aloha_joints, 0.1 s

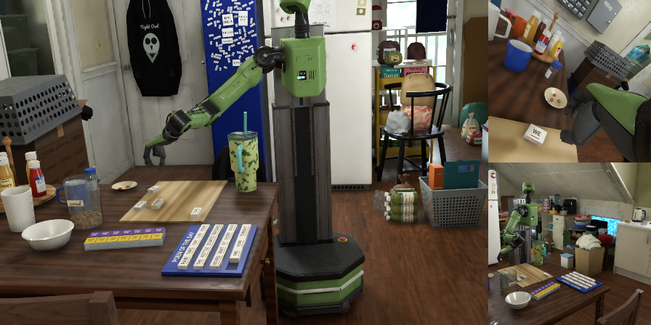R joints 22 50 72 -110 95, 391 -637 101, -8 -12 -99, -52 -84 15, 30, tips 15 25 124, 24 70 125, 6 70 125, -10 40 66. Torso joints 649. Base. Camera 2329 -329 653, -96 2 -28, 4 100 -7
[0.382, 0.871, 1.262, -1.920, 1.663, 0.31, 0.015, 0.025, 0.124, 0.024, 0.070, 0.125, 0.006, 0.070, 0.125, -0.010, 0.040, 0.066, 0.649, 0.000, 0.000, 0.000]

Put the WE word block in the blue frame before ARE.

[0.383, 0.873, 1.265, -1.924, 1.661, 0.31, 0.015, 0.024, 0.124, 0.024, 0.070, 0.125, 0.006, 0.069, 0.125, -0.010, 0.040, 0.066, 0.642, 0.000, 0.000, 0.000]
